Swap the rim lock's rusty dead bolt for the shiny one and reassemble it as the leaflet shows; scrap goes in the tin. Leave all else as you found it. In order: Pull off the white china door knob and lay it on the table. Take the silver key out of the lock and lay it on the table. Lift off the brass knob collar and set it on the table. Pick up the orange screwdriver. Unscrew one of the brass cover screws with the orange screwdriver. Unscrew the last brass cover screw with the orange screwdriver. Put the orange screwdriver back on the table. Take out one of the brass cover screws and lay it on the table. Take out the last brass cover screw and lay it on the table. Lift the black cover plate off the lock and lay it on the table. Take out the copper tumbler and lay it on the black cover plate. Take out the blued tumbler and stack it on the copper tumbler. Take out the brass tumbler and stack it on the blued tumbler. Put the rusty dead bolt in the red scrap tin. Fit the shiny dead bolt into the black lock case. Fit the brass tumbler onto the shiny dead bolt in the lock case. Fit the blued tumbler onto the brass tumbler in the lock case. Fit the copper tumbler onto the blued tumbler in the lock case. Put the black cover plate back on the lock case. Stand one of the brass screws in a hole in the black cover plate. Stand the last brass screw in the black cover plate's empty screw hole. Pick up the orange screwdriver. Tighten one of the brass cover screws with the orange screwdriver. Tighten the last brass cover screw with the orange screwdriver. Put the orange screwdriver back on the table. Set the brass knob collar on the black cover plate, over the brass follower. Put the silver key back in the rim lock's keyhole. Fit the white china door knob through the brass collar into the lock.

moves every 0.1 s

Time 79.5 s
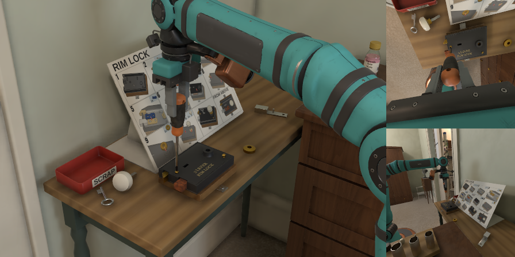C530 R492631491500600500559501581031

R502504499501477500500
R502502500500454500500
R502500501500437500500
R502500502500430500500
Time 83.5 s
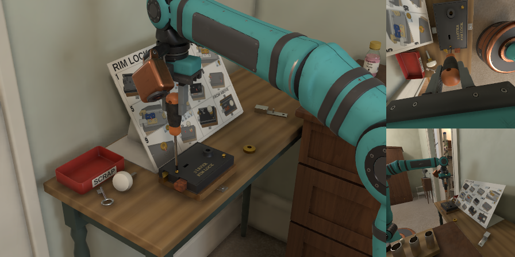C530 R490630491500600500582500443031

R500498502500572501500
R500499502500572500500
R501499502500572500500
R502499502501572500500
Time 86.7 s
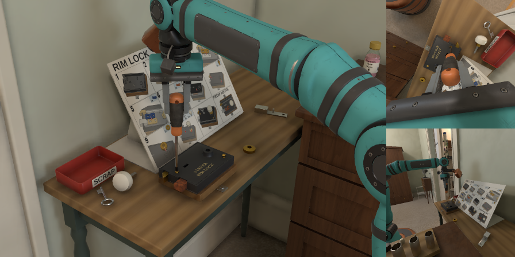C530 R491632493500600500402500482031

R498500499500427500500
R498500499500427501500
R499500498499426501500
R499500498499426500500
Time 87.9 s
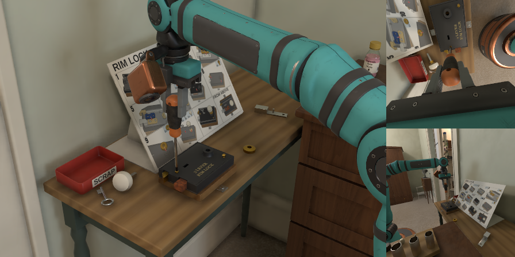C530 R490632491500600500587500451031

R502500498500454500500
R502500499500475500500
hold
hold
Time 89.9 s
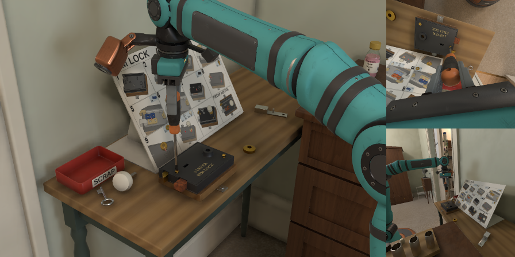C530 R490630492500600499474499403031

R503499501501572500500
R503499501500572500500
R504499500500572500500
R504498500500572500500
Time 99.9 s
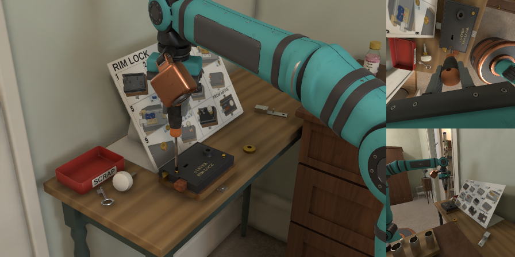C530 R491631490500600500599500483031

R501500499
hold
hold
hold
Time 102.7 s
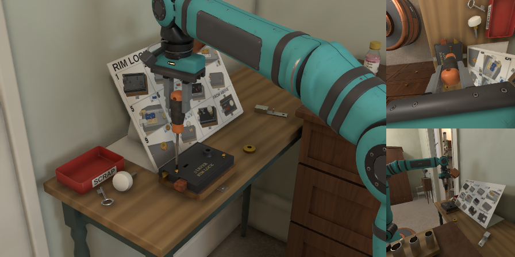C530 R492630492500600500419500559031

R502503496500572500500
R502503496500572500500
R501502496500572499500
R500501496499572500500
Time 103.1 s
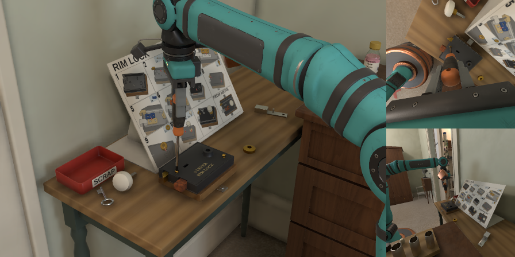C530 R493631491500600500488500599031

R500501497499551500500
R501500499500508500500
R501500501500467500500
R501500502500442500500
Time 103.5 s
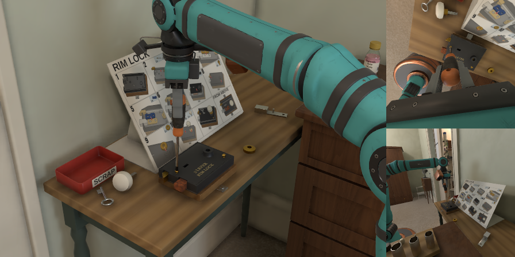C530 R492631491500600500496500600031

R501500502500432500500
R500500502500428500500
R500500502500427500500
R499500502500427500500
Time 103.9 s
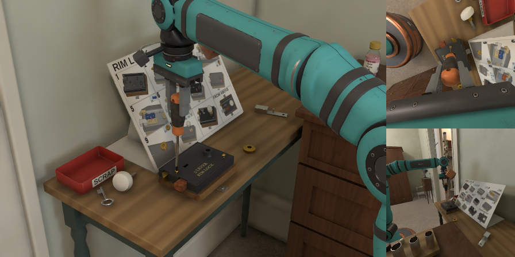C530 R492631492500600500426500567031

R499500501500427500500
R499500501500427501500
R498500500500427501500
R498500500500427501500
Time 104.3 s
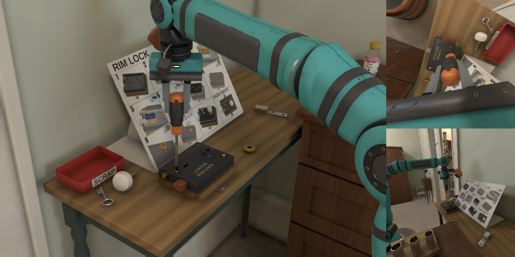C530 R491631493500600500400500492031

R498500499500427500500
R498500499500427500500
R498500498500427500500
R499500498500427500500
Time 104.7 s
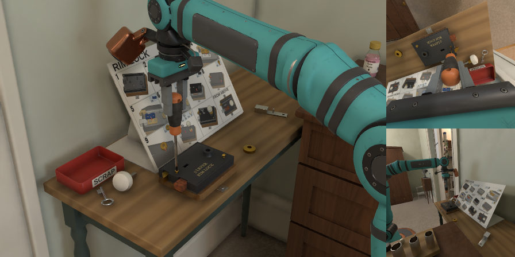C530 R490631492500600501437501422031

R499500498499427501500
R500500498499427501500
R500500497499427500500
R500500497500427500500
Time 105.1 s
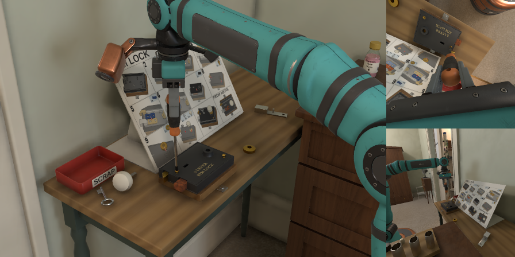C530 R490631492500600500514500401031

R501500496500427500500
R502500497500427500500
R502500497500427500500
R503500497500427500500
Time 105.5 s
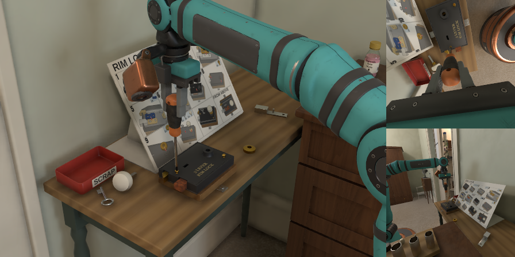C530 R490631491500600500582500442031

R503500498500433500500
R502500498500453500500
hold
R501500499
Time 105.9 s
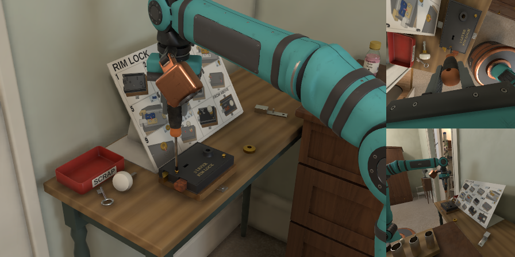C530 R491631490500600500599500487031

hold
hold
R502497499499477500500
R503493499499457500500
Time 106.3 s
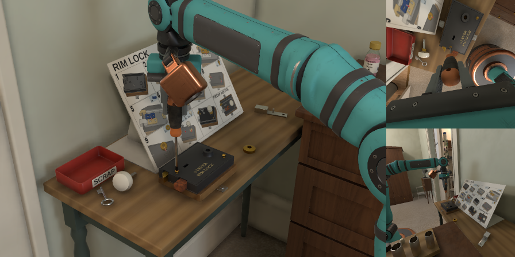C530 R491631490500600500600500500031

R502493499500473500500
R501493499500511501500
R499496500500546500500
R498498501500564500500
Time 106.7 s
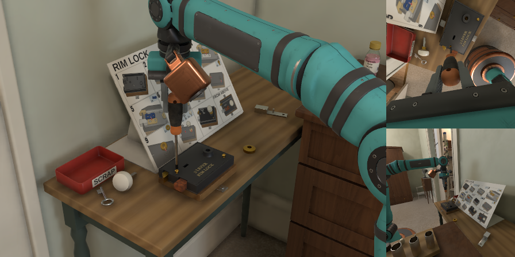C530 R491630490500600500599500489031

R498498501500569500500
R499498501500571501500
R500498502500572501500
R500499502500572501500
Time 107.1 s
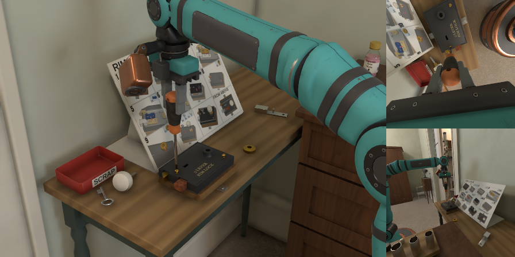C530 R490630491500600500561500421031

R500499503500572500500
R501499502500572500500
R502499502501572500500
R503498502501572500500
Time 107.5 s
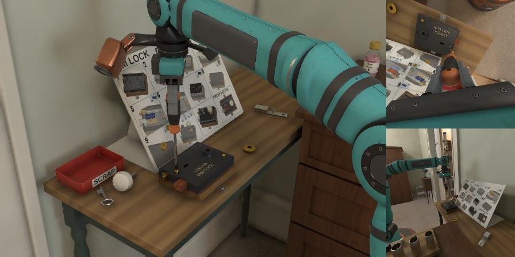C530 R490630492500600500484500401031

R503498502501572500500
R503498502500572500500
R503499501500572500500
R504499500500572500500
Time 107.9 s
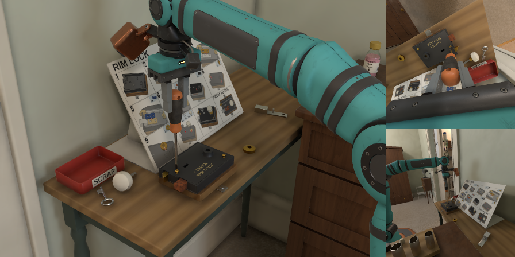C530 R491630493500600499417499444031

R504498499500572500500
R504498499500571500500
R504498498500571499500
R504499498500572499500
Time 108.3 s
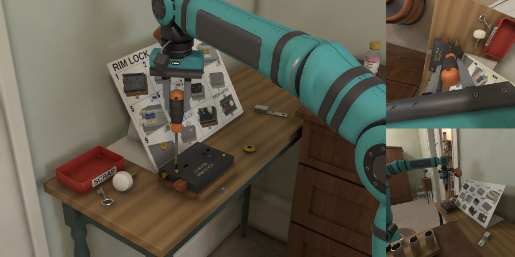C530 R492630493499600500402499521031

R503500497500572499500
R503502497500572499500
R502503496500572500500
R502503496500572500500
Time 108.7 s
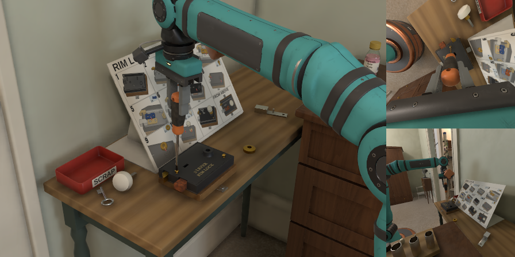C530 R492631492500600500440500580031

R501502496500572500500
R500501496499572500500
R500501498499551500500
R500500499499509500500
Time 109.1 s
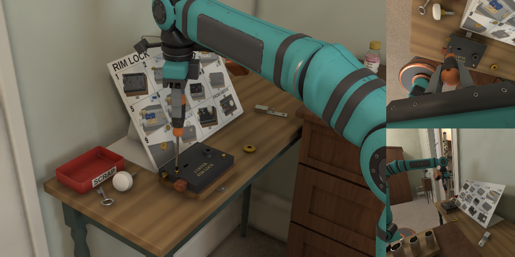C530 R492631491500600500517500599031

R501500501500467500500
R501500502500441500500
R501500502500431500500
R501500502500428500500
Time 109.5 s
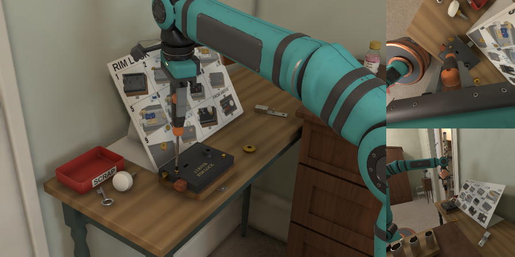C530 R492631492500600500458500591031

R500500502500427500500
R500500501500427500500
R499500501500427500500
R499500501500427501500
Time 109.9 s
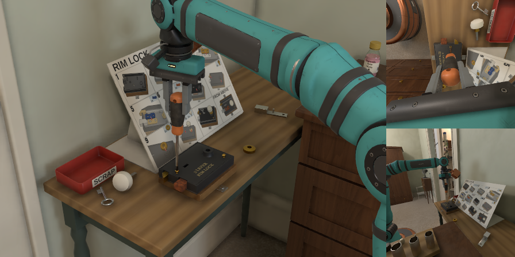C530 R492631493500600500405500532031

R498500501500427501500
R498500500500427501500
R497500499500427500500
R498500499500427500500
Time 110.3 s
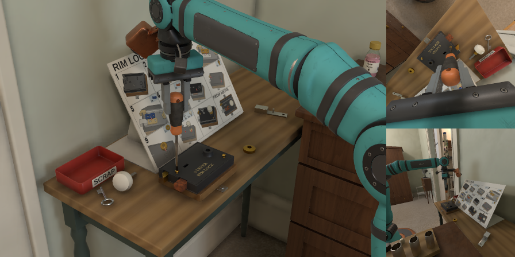C530 R491631493500600500412500453031

R498500498500427500500
R499500498500427501500
R499500497500427501500
R499500497499427501500
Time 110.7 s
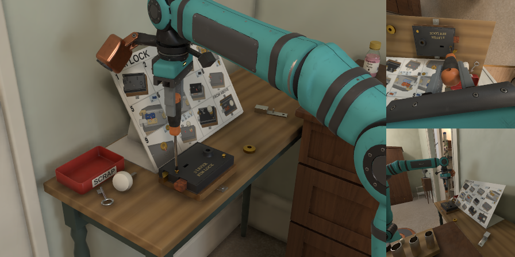C530 R490631492500600501474501403031

R500500497499427500500
R500500497500427500500
R501500496500428500500
R502500496500428500500
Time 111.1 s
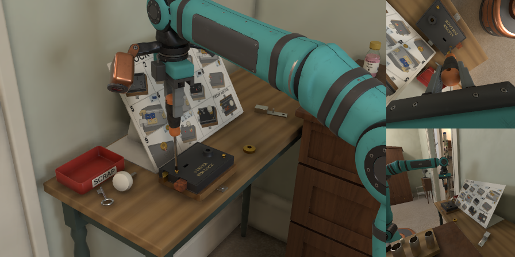C530 R490631491500600501553500415031

R502500497500427500500
R503500497499427500500
R503500498499434500500
R503500498500454500500
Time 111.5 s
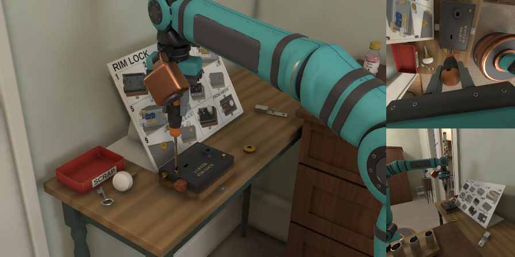C530 R491631491500600500597500476031

hold
R501500499
hold
hold
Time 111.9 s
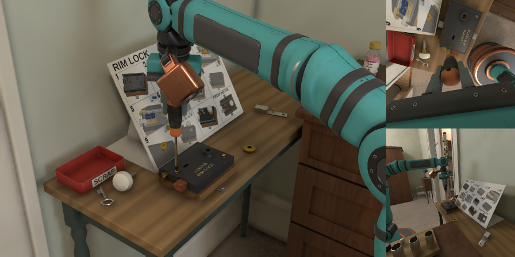C530 R491631490500600500599500489031

R501491499
R502482500500502500500
R507474506501511500500
R513473515502524500500
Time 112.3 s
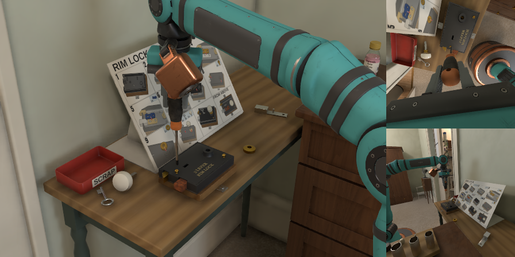C530 R492626491500600501599500483031

R521480526503541499500
R527487536504555498500
R531495540505563497500
R532499539505567495500
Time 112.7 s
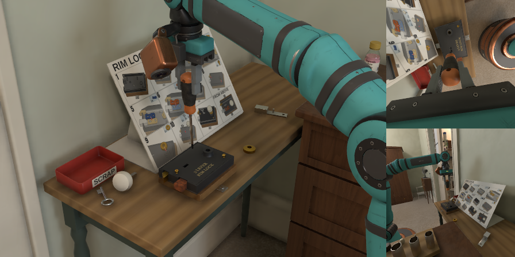C530 R500623503504600503572499430031

R531501536504568494500
R529503534503568494500
R528504532502567494500
R526506530501566494500
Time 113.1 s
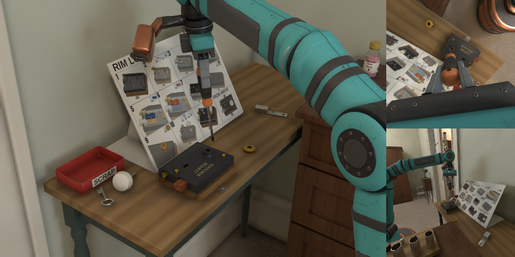C530 R509624514512599499503499400031

R525506528500565493500
R524507527499565493500
R523508526497564494500
R523508526496564495500
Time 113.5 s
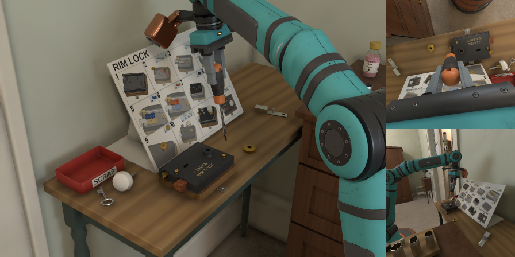C530 R516627523514598487435499424031

R522509526496563496500
R520510526495562497500
R520512526495561498500
R519513527494560499500
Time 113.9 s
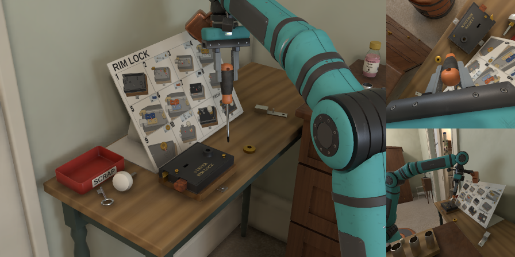C530 R523631532503597474401499485031

R519516528494560499500
R519519529494558500500
R517524528495556501500
R515529526496551502500
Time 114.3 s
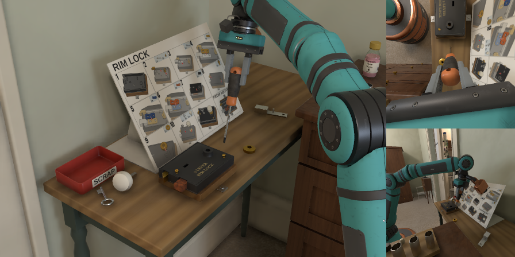C530 R528638542484595472412500548031

R510529518497538501500
R506527510499523501500
R508521509501510499500
R512517512503503497500
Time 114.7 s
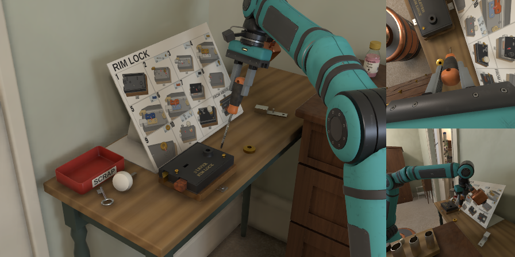C530 R531646547477594476428500570031

R516515516504501496500
R518515517504500496500
R519519518506500494500
R518521517506500494500
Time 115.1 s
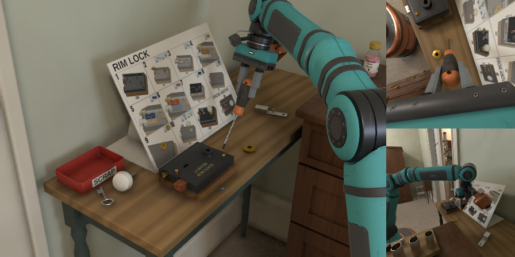C530 R537651553479596480429499570032

R517522515506500493500
R515523514506499493500
R514525514506499493500
R514524513506499494500
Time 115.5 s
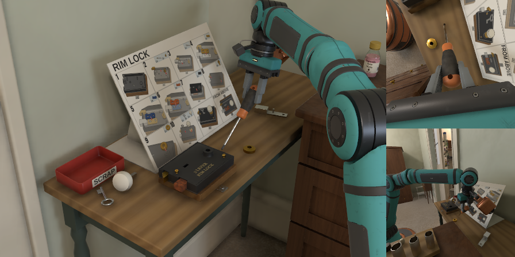C530 R542658558484598484429500570032

R513524512506500494500
R513525512506500494500
R511526510506500494500
R511526510506500494500
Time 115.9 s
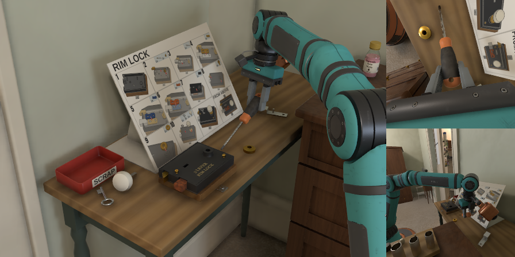C530 R546666562489599489429500570032

R510527509506500494500
R509528508506500493500
R508528506506499494500
R506529505506499494500
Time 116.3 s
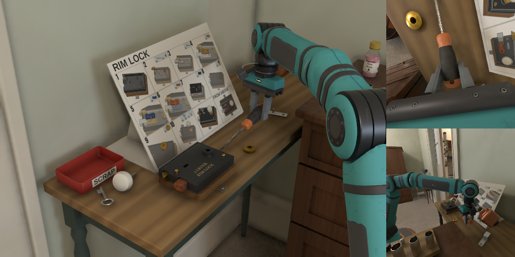C530 R549674565493600493429500570032

R505529504506499494500
R504528503506500494500
R503520502505500495500
hold
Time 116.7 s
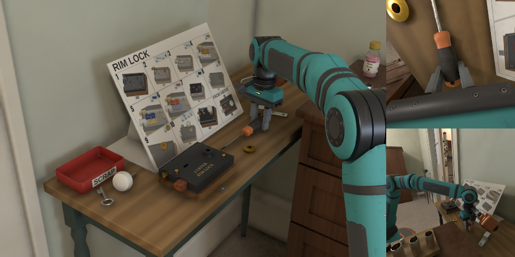C530 R550683566498600498429500570032

hold
hold
hold
R500500499501500499515
hold
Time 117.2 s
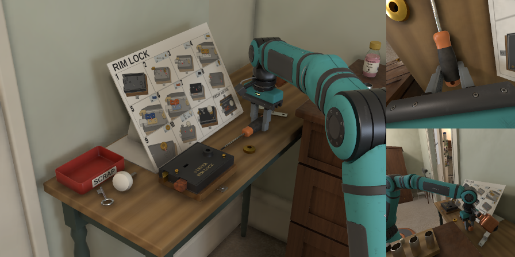C530 R551684566499600499429500570035

hold
hold
R500490499
R500478499
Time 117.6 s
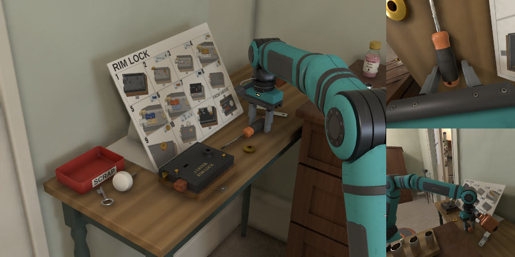C530 R551684566499600500429500570046

R499466499
R499459499
R497458495500495500476
R493460489500485500500
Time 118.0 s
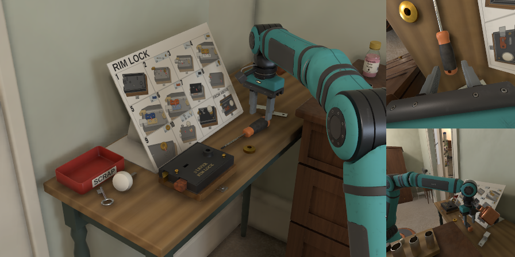C530 R551672566499600500428500570045

R486465479500473499500
R479472470501463499500
R474478463502457499500
R472483460502455500500
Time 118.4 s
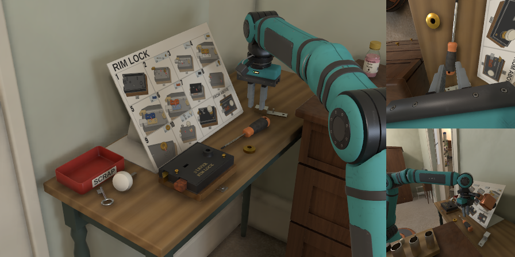C530 R545663558500600501408500540022

R470487458503454500500
R469490458504454500500
R468492457506455501500
R467492457509456502500
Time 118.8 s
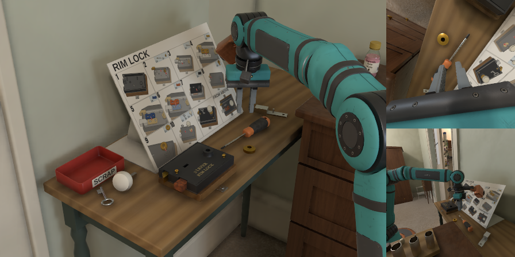C530 R535659545499600505401500489022

R466494455511459504500
R464494455514462506500
R463495455516466509500
R463496456518471512500
